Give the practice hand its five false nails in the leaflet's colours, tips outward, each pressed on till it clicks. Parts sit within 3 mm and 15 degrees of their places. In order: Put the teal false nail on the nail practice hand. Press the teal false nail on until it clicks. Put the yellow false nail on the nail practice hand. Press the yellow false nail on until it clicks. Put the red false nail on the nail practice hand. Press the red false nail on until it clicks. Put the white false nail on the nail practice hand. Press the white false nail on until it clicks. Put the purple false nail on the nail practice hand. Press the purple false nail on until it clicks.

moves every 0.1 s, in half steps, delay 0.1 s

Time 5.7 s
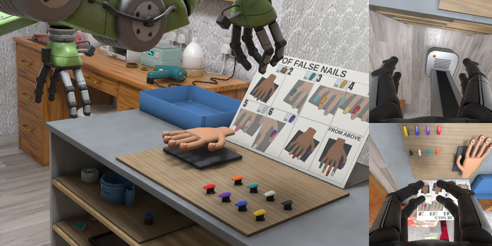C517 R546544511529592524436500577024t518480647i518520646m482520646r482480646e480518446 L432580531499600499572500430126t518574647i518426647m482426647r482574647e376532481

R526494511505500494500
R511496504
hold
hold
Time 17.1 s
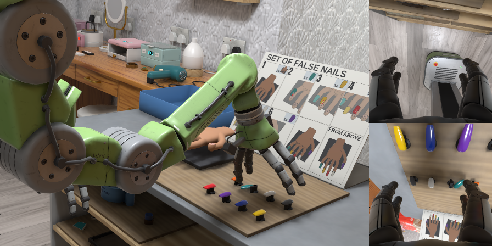C517 R553607501537593509437517576126t518426646i518574647m482574647r482426647e479578445 L432640531499600499572500430126t518574647i518426647m482426647r482574647e376592481

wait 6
R499498498
hold
hold
R500508500
R500518500
R499520498
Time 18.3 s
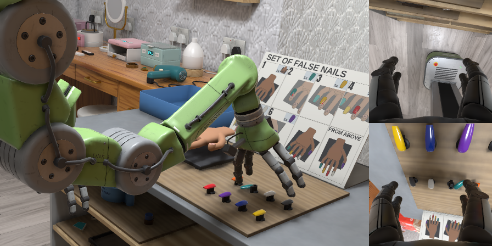C517 R553609501537593509437517576126t518426646i518574647m482574647r482426647e479579444 L432640531499600499572500430126t518574647i518426647m482426647r482574647e376592481

R499514498
R499510498
R500506500
R504502502
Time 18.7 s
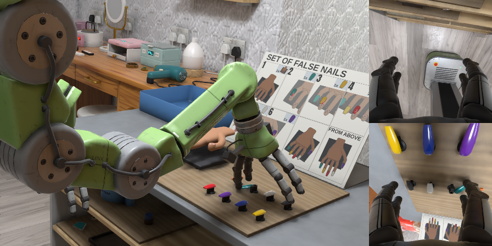C517 R553612501537593509437517576126t518426646i518574647m482574647r482426647e479580444 L432640531499600499572500430126t518574647i518426647m482426647r482574647e376592481

R509498506
R512498506
R512500506
R512500506
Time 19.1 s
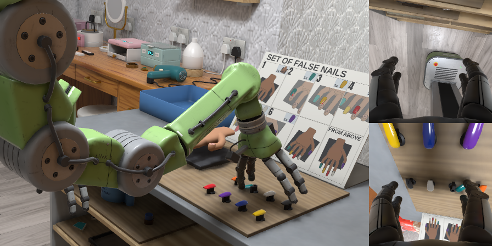C517 R556612502537593509437517576126t518426646i518574647m482574647r482426647e481579446 L432640531499600499572500430126t518574647i518426647m482426647r482574647e376592481

R512498506
R512498506
R511500504
R512500506i500499500
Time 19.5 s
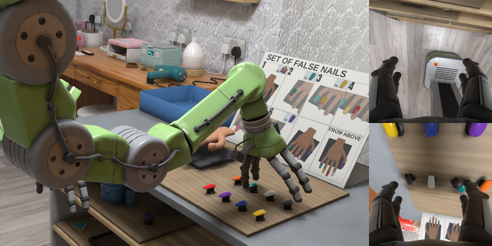C517 R558612504536593509437517576126t518426646i518575646m482574647r482426647e483578447 L432640531499600499572500430126t518574647i518426647m482426647r482574647e376592481

R512498506
R512498506
R512498506i500499500
R512498506
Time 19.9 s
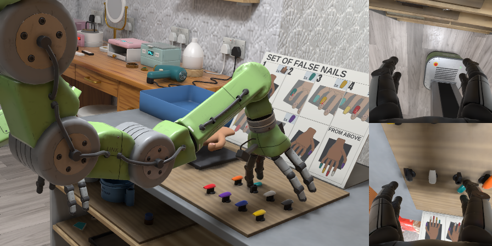C517 R561612506537593509437517576126t518426646i518574646m482574647r482426647e485576449 L432640531499600499572500430126t518574647i518426647m482426647r482574647e376592481

R511498504
hold
R499496498
R496490498
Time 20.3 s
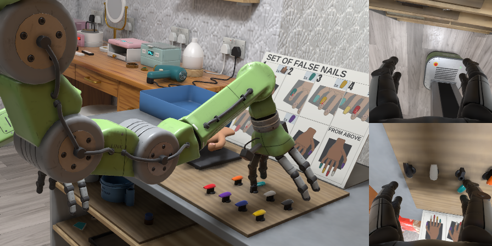C517 R563612506537593509437517576126t518426646i518574646m482574647r482426647e486576449 L432640531499600499572500430126t518574647i518426647m482426647r482574647e376592481

R497484500
R499478498
R499476498
R499476498
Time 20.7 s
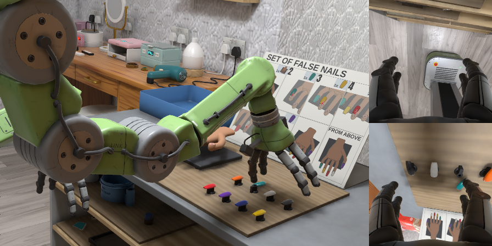C517 R562608506537592509437517576126t518426646i518574646m482574647r482426647e486574450 L432640531499600499572500430126t518574647i518426647m482426647r482574647e376592481

R500480500
hold
hold
hold
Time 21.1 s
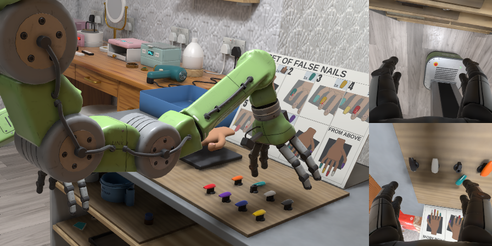C517 R563606506537592509437517576126t518426646i518574646m482574647r482426647e487573450 L432640531499600499572500430126t518574647i518426647m482426647r482574647e376592481

hold
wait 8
R496500505503510500500t500506501i500494501m500494500r500505500
R495502514508520501500t500512501i500488501m500488500r500511500
R494504522511524502500t500512500i500488500r500511499
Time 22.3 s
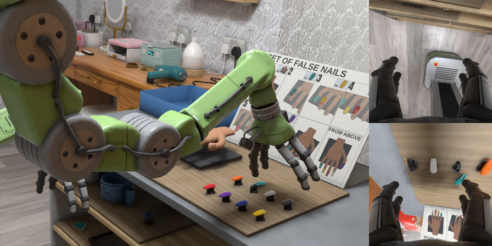C517 R562606508537592509443515581120t518432647i518568647m482568647r482432647e487573451 L432640531499600499572500430126t518574647i518426647m482426647r482574647e376592481

R491504532511526502500t500509499i500490499m500490499r500510499
R487508540510526500500t500506499i500490499m500490499r500511499
R488510544510524500500t500505500i500489500m500489500r500512500
R490510540512524499500t500505500i500488500m500488500r500513500
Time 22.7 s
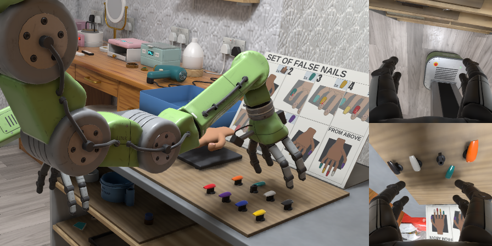C517 R561608515538592509457509590098t518442647i518556646m482556647r482444646e487573454 L432640531499600499572500430126t518574647i518426647m482426647r482574647e376592481

R493506530512524499500t500506500i500488497m500488498r500513496
R493504520512524499500t500508500i500488493m500488494r500512492
R495500514510522497500t500508500i500487487m500487488r500513486
R496502505506514498500t500509498i500488487m500488486r500512488
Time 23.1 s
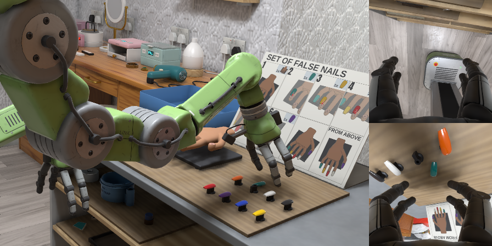C517 R559609521541591509476501597070t518452647i518537640m482538641r482463638e486572459 L432640531499600499572500430126t518574647i518426647m482426647r482574647e376592481

R498500504t500509494i500489491m500489490r500511492
Rt500509491i500490496m500490495r500510497
R499498498t500510487i500491499m500490499r500506499
Rt500511490i500494500m500494500r500505500
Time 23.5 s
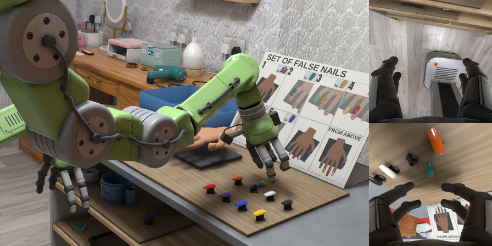C517 R559610522541591509478501598044t518464637i518525631m482525631r482476631e486572459 L432640531499600499572500430126t518574647i518426647m482426647r482574647e376592481

Rt500510494i500496500m500495500r500504500
Rt500507498
Rt500506499
Rt500505500
